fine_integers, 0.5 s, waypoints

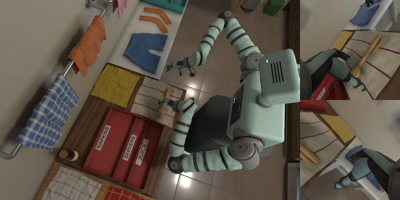R 460 -182 107, 0 0 -100, 100 0 0, 77, tips 15 -8 104, 17 86 105, 4 78 106. L 434 43 67, 1 0 -100, -97 26 -1, 81, tips 13 10 103, 18 -88 105, 3 -89 105. Base. Camera 501 429 1024, 4 -38 -92, -95 -31 8
45954,-18212,10717,-22180,-22238,20,7746,1466,-795,10412,1671,8644,10509,352,7779,10567,43391,4262,6717,-19135,24844,-50,8060,1305,1016,10338,1752,-8794,10463,337,-8929,10536,0,0,0

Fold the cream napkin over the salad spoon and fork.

45270,-17515,10653,-21181,-23175,24,6333,1266,499,10421,1814,7699,10520,353,7537,10482,42959,4644,6758,-18149,25582,-36,7078,1305,16,10438,1751,-7694,10563,337,-7929,10536,-17,-25,-2
